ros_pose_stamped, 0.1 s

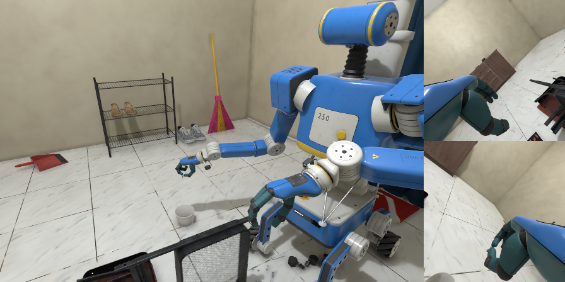R 441 -571 308, 24 -23 -94, 67 -66 34, 0, tips 18 34 107, 19 54 108, 7 44 67. L 602 128 594, 40 -13 -91, -86 28 -42, 50, tips 15 -15 124, 22 -79 125, 4 -80 125. Base. Camera 956 411 983, -54 -74 -40, -81 59 0
right_pose: {position: {x: 0.4414, y: -0.5706, z: 0.3084}, orientation: {x: 0.908, y: 0.382, z: 0.067, w: 0.158}}
right_gripper: {position: 0.0000}
right_thumb: {thumb_x: 0.0181, thumb_y: 0.0344, thumb_z: 0.1070}
right_index: {index_x: 0.0190, index_y: 0.0538, index_z: 0.1081}
right_middle: {middle_x: 0.0066, middle_y: 0.0438, middle_z: 0.0668}
left_pose: {position: {x: 0.6015, y: 0.1275, z: 0.5942}, orientation: {x: -0.573, y: 0.791, z: -0.175, w: 0.124}}
left_gripper: {position: 0.0498}
left_thumb: {thumb_x: 0.0152, thumb_y: -0.0145, thumb_z: 0.1240}
left_index: {index_x: 0.0215, index_y: -0.0789, index_z: 0.1252}
left_middle: {middle_x: 0.0042, middle_y: -0.0797, middle_z: 0.1249}
base: {forward: 0.0000, left: 0.0000, turn_left: 0.000}

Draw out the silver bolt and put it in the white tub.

right_pose: {position: {x: 0.4407, y: -0.5724, z: 0.3084}, orientation: {x: 0.909, y: 0.380, z: 0.068, w: 0.159}}
right_gripper: {position: 0.0004}
right_thumb: {thumb_x: 0.0187, thumb_y: 0.0381, thumb_z: 0.1051}
right_index: {index_x: 0.0192, index_y: 0.0517, index_z: 0.1071}
right_middle: {middle_x: 0.0066, middle_y: 0.0440, middle_z: 0.0675}
left_pose: {position: {x: 0.6015, y: 0.1274, z: 0.5942}, orientation: {x: -0.573, y: 0.791, z: -0.175, w: 0.124}}
left_thumb: {thumb_x: 0.0157, thumb_y: -0.0151, thumb_z: 0.1240}
left_index: {index_x: 0.0216, index_y: -0.0791, index_z: 0.1252}
left_middle: {middle_x: 0.0042, middle_y: -0.0796, middle_z: 0.1249}
base: {forward: -0.0001, left: 0.0001, turn_left: 0.000}
